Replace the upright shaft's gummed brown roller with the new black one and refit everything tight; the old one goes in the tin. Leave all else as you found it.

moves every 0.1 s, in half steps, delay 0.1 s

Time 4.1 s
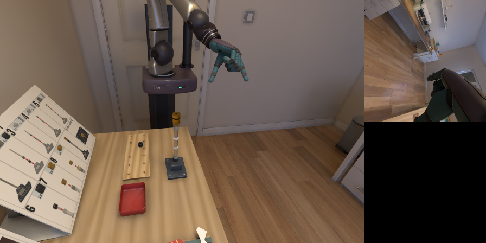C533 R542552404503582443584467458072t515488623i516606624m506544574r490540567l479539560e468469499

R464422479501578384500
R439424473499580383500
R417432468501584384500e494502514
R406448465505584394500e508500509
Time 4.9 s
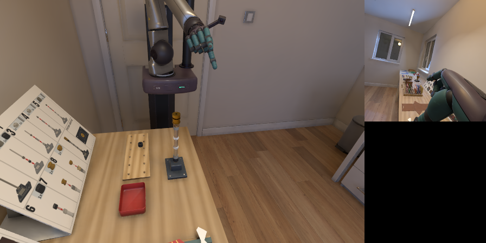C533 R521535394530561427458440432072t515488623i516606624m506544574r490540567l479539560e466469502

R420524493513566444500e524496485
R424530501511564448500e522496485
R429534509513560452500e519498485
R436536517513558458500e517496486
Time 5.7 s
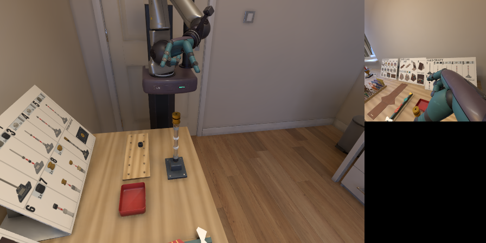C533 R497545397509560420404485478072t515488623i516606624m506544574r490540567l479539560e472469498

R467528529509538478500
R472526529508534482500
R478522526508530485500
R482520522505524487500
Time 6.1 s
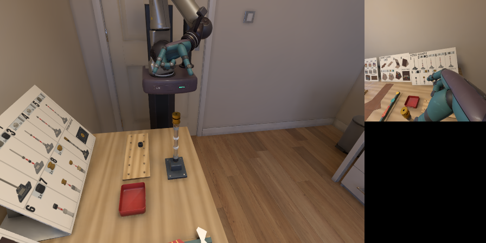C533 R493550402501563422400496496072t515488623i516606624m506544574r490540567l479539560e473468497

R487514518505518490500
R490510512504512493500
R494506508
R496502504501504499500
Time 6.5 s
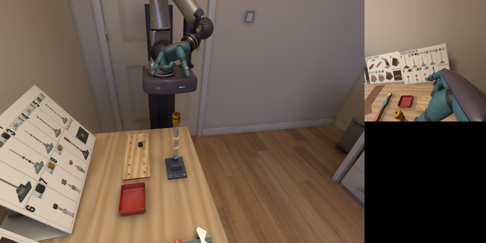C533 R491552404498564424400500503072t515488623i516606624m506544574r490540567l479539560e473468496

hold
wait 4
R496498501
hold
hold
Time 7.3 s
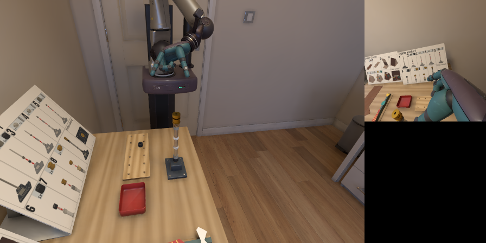C533 R491552404497564424400500503072t515488623i516606624m506544574r490540567l479539560e473468496

hold
R505516479t500503501i500497501
R514532454t500512501i500489501
R532542426499502499500i500489501
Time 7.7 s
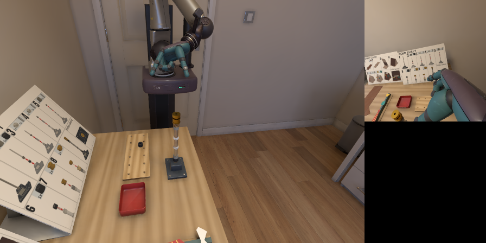C533 R491552403497564423400500503070t515489623i516604624m506544574r490540567l479539560e476468493

R544546412496504498500t500513500i500487500e574510386
R539556408492508500500t500511500i500487500e579522374
R524570409489510500500t500513500i500486500
R508576418487512501500t500514500i500487500
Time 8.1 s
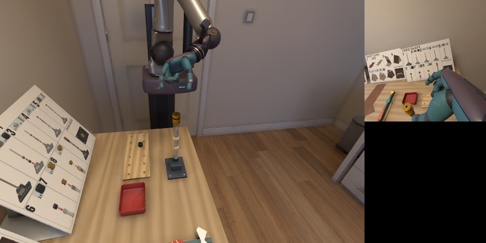C533 R498562387494562422400500507041t515508624i516583625m506544574r490540567l479539560e488471474

R498572431489510500500t500512500i500488500
R494558447492506500500t500510500i500495500
R494542462t500502500i500496500
R494524479497502500500t500502500
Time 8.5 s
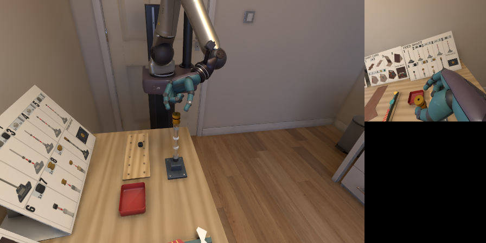C533 R498572377491558419401500512024t515520624i516574625m506544574r490540567l479539560e497477460

Rt500502500i500496500r500500499l500500499
Rt501515497i501484497m500500498r500500497l500500498
Rt500506499i500495499m501500500r500500499l500500499
Rt500498500i499504500m500500501l500500501
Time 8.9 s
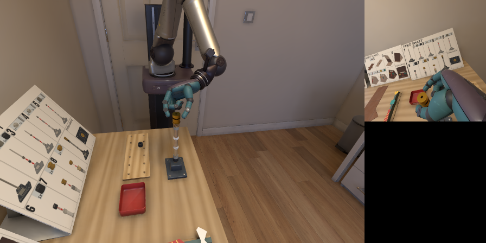C533 R498574375490557419401500512012t516527623i516563624m506543573r490540565l479539559e498478458

Ri499509502r500500501
Rt499495501i499506501
Rt500498500i500501500
hold
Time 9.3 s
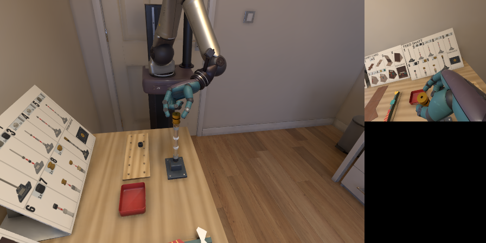C533 R498574375490557419401500512021t515521624i515571625m506544574r490540566l479539560e498478458

R498498504
hold
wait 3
R499500499t500504500i500496500
hold
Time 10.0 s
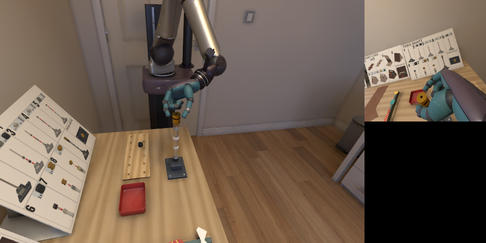C533 R498574375490557419401500512021t515521624i515571625m506544574r490540566l479539560e498478458

Rt500504500
Rt500503500i500496500
Rt500503500
Ri500496500
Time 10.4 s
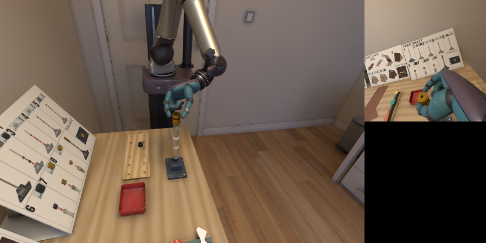C533 R498574375490557419401500512014t515526624i516567625m506543574r490540566l479539560e498478458

Rt500500501i500496500
Rt500498500i500496500
R496500501500496500500t499500500i499500500
R496500501500492500500t501516495i502486495m500500498r500500499l500501498
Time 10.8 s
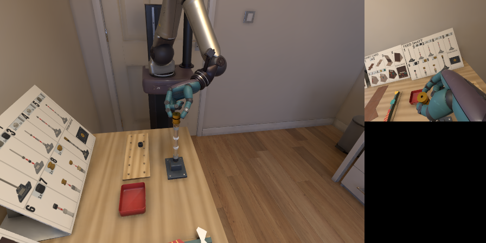C533 R498574375490557419401500512013t515526624i516564626m506544574r490540566l479539560e498478458

R496500501500486500500t503532488i505472487m500500497r500500497l501500497
R494498503500478500500t505541481i508462479m500500497l501500497
R494498503500474500500m500500497r500500497l501501497
R494498503500472500500m500500497r500500497l501501497
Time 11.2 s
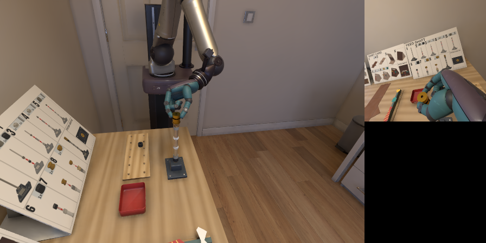C533 R498574375497557418400500504009t516529624i516561624m506544572r490540563l479539557e496476460

R494498503500470500500t504540480m500500497
R493498501500470500500m500500497r500500497l500500498
R493498501500470500500
R493496501499470499500t503540480m500500497r500501497l500500498
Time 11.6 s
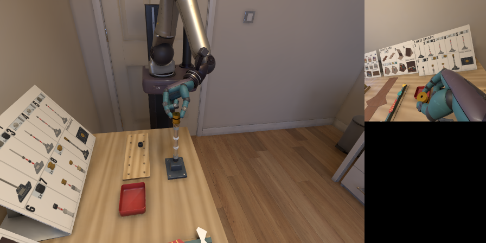C533 R497574375509558419401499488009t517529624i516561624m506544568r490540560l479540554e493475463

R493498501500470497500
R494496500500470497500m500500497r500501498l500501498
R494498500500470500500
R493498501500470500500m500501498r500501498
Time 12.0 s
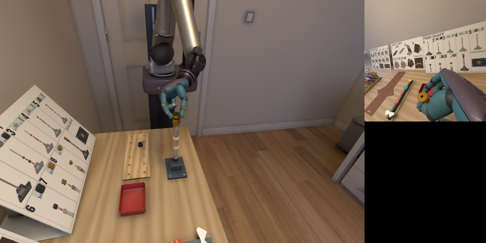C533 R497574375525557422405500470009t515529624i516561624m506544565r490541557l478541552e489473466

R493498501500470500500
R493498501500470500500
R492498500500472500500m500500499r499502499l500501499
R493498501500474500500
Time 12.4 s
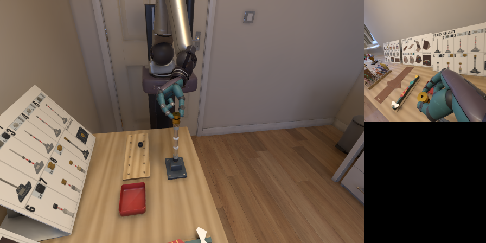C533 R497574375536557426410500456009t515529624i515562624m506545563r490542556l478541551e486472469

R493498501500480500500
hold
hold
hold
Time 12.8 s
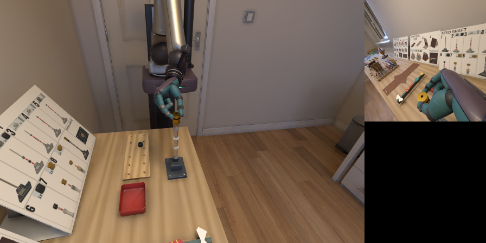C533 R497574375543558431415500447009t515529624i515562624m506545563r490543555l478542550e484471469

hold
R494496503513500507500t503530488i506471486
R493494504525500518500t501511497i502490497
R493492504536500524500t500499500i500501500
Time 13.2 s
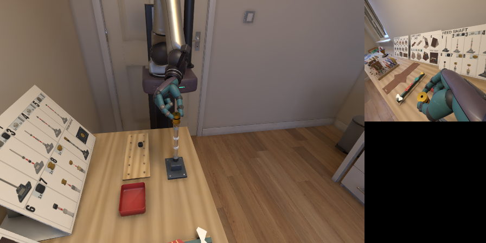C533 R497574375540565435415499447011t516528624i516561625m506545563r490543555l478542550e484471471

R494492505539498527500t500498499i500504500
R494492505540498525500t499497499i500506500
R497490503540496525500t498495500i499509501m500499505r500498504l501498504
R500492503542496527500m500499506r500499503l500499503
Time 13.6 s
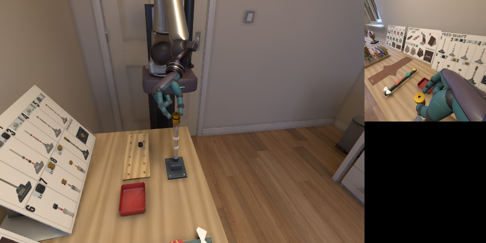C533 R495573376531580449416499446018t515523624i516567625m506544564r490543556l478541551e484470476

R501494501542496527500t499498501m500500506r500498507l501498506
R501498504543496525500i500501500m500500506r500499503l500499502
R501498504543496525500t500502500m500500505r501497504l501498503
R498498504543496525500m500499504r500499503l501499503
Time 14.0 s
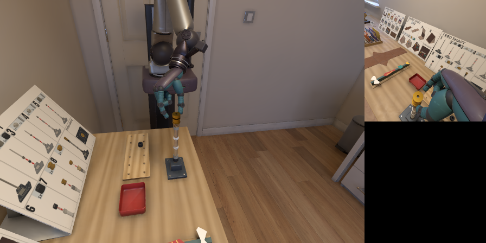C533 R495573377519594470417499445022t514521625i515571625m506544572r490541562l478539556e484470474

R498498504542496527500t501501500m500500502r500499503
R498498504542496527500
R500498503540496525500r500500502
R500498503529498519500m500500501l500501501
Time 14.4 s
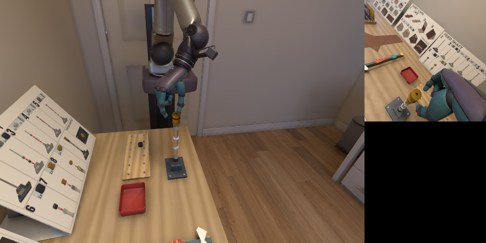C533 R495573378503600495418500443020t515522625i515571625m506543574r490540565l479538559e486472468

hold
hold
hold
hold
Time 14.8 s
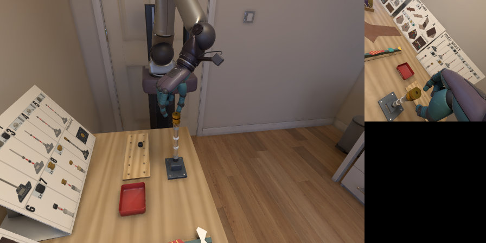C533 R495573378500600500418500443020t515522625i515571625m506543574r490540566l479539560e487473465

hold
R517498515t500503500i500498500
R532498522t500508499i500493499m500500499r500501499l500500499
R533498500t500503500i500498500m500501500r500501500l500499500
R521500467t500507499i501493499m500500499r500501499l500500499
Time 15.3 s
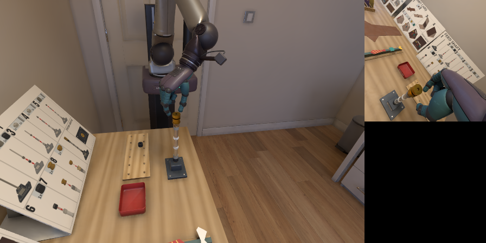C533 R498573380500600500418500442013t515527624i515567625m507543574r490540566l479539559e487473465

R527500450501500499500t500501500i500499500m500500501r500500501l501500500
R540498449t500507498i501492498m500500498r500500498l501501499
R513498447t500497501i501497500m500500501r500500501l500500501
R469500447t500496501i501494500
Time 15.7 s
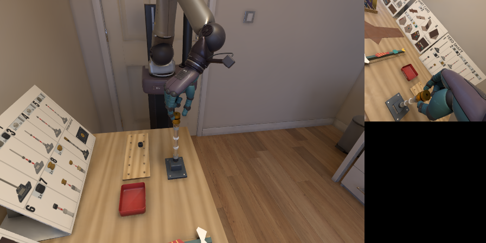C533 R502573371500600501418500443010t515530624i515567625m507543573r490541566l479539559e490476459

R447498481r500500501
R455498523i499500500
R460498548i500501500
R456498552
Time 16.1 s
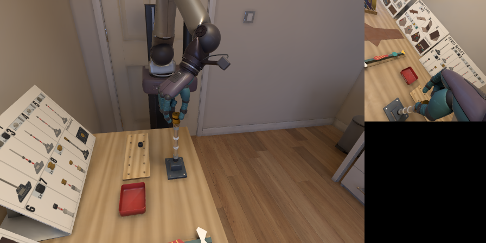C533 R496573372501600500418501442019t523522625i515567626m507543575r490541566l478539560e488475460

R486498558t493502499
R527498557t493508498
R546498523t496507498e518500505
R539500480t499502500
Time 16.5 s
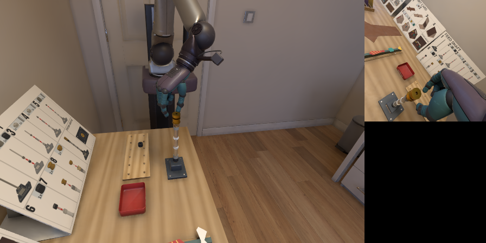C533 R497573379500600500418500443014t515527624i515567626m507543575r490541566l478539560e487473465

R535500456
R540500452t501499501
R510500447i501495499
R466500447i501493499
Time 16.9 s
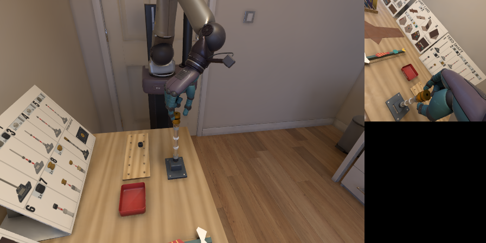C533 R503573372500600501418500443015t515526625i515570626m507543575r490541566l478539560e490476459

R447498481
R457496524i500499500
R462496550i500501500
R456498552
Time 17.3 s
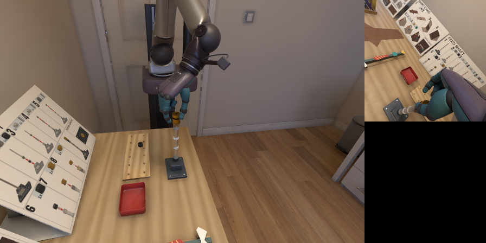C533 R497573371501600500418501442016t522524625i515567625m507543575r490540566l478539560e488475460

R486498558
R527500557t493508498
R547500521t497507498
R539500480t499502499
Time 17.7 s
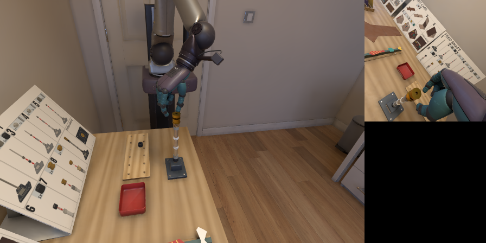C533 R497573379500600500418500442014t514527624i515568625m507543575r490540566l478539560e487473465

R534500454t501500500
R541498453t501499501i500499500
R511498448i501495500
R468498448i501493499e502512473
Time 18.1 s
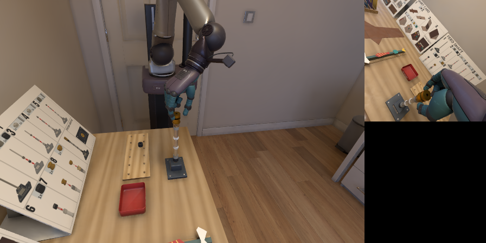C533 R503573372500600501418500442015t515527624i515570626m507543575r490540566l478539560e490476458

R445498480
R457498524i500500499
R460498548
R456498552i500501500
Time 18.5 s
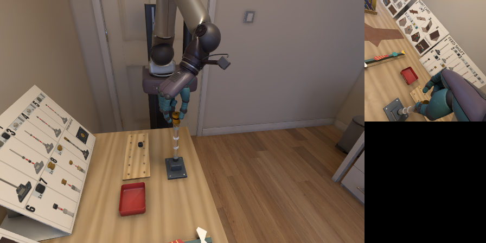C533 R496573372501600500418501442018t522522625i515567625m507543575r490540566l478539560e488475460

R484500559t493502499
R525500559t493508498
R546500523t496507498
R539498480t499502500
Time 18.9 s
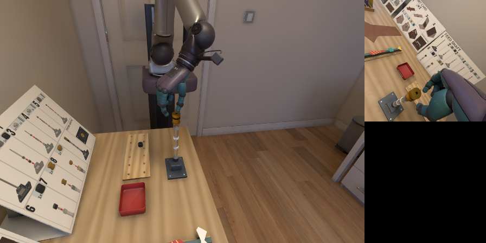C533 R497573380500600500418500442014t514527624i515567625m507543575r490540566l478539560e487473465

R535500453t501500500
R541498450
R510500447t501499500
R468498448i501493499
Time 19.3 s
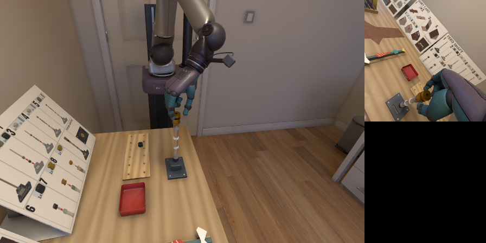C533 R503573372500600501418500442015t515527624i515569625m507543575r490540566l478539560e490476459

R447498481i500497500
R457498524i500499500
R460498548i500501500
R456498552
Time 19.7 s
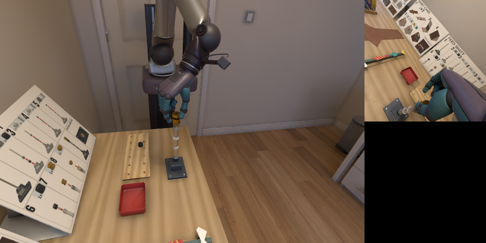C533 R497573371501600500418501442016t522524625i515567625m507543575r490540566l478539560e488475460

R484498559t493502500
R525498559t493508499
R546500523t496507499
R539500480t499502499e522512477
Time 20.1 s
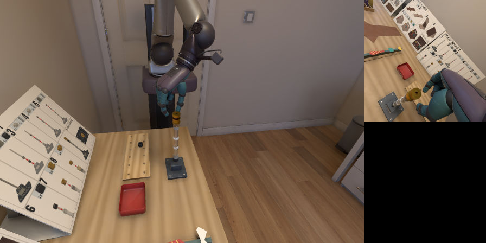C533 R497573380501600500418500442014t514526624i516567625m507543575r490540566l478539560e486473465

R535500453t501500500
R541498450i500499500
R511500448
R465500448i501493499
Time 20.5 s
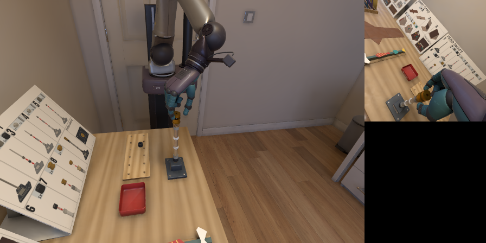C533 R502573371500600501418500443015t515526624i515568625m507543575r490540566l478539560e490476459

R447498481
R458498526i500499500
R476498559
R478498567
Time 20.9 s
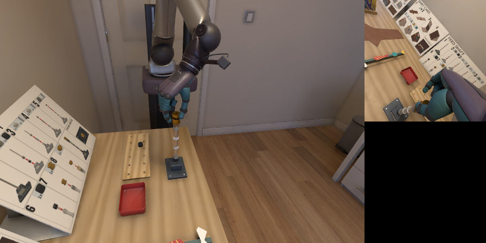C533 R497573372501600500418501442016t522525625i515567625m507543575r490540566l478539560e488475460

R476498550t493501499
Rt494504499
R493500510t498501500
Rt500500501
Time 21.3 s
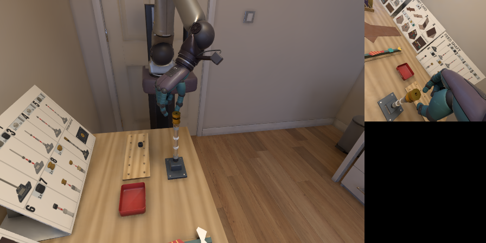C533 R494573378500600500418500443014t514526624i515567625m507543575r490540566l478539560e486473465

Rt501500500
Rt501500500
R511498512
R532498525
R539498515
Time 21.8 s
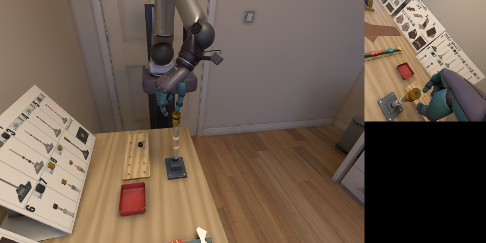C533 R495573379500600500418500443014t515526624i515567625m507543575r490540566l478539560e486473465

R529498484
R522498457
R538500450
R531498449
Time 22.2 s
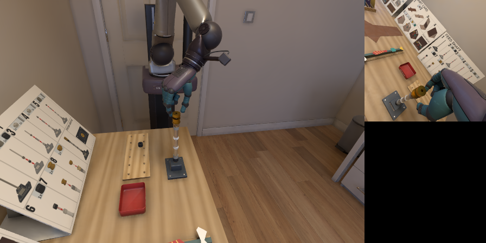C533 R501572374500600500418500443017t515526624i514573626m507543575r490540566l478539560e488475461

R488500443i501494499
R453498462i501492499
R450498503i500498500
R461498540
